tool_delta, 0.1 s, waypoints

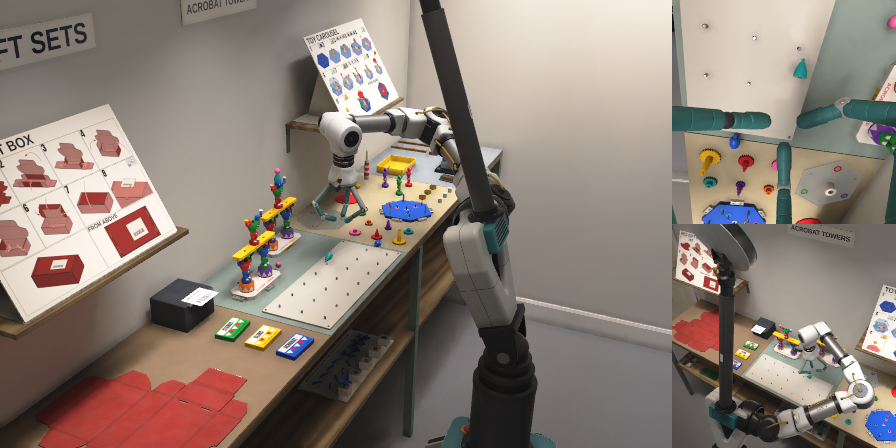R 17 904 2034, -3 99 12, -72 -10 68, 28, tips 0 -21 167, 17 10 167, -18 10 167. Camera 1002, 0 40 91, 100 0 0

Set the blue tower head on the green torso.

R434482542498498509501t500500500i500500500m500500500
